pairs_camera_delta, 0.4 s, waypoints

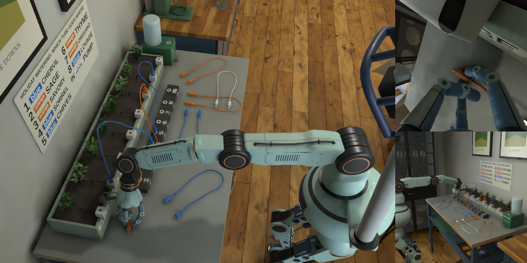R -248 332 1321, -9 93 35, 16 -34 93, 24, tips 0 26 109, 15 9 147, -15 10 147. Base. Camera 2072, 1 -64 -77

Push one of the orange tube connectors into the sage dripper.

position x=+0 y=+1 z=+1 rotation rx=+0.0 ry=+0.1 rz=-0.1 grip=-22 thumb thumb_x=+0 thumb_y=+1 thumb_z=-3 index index_x=-14 index_y=-7 index_z=-7 middle middle_x=+13 middle_y=-8 middle_z=-7 | base forward=+0 left=+0 turn_left=+0.0
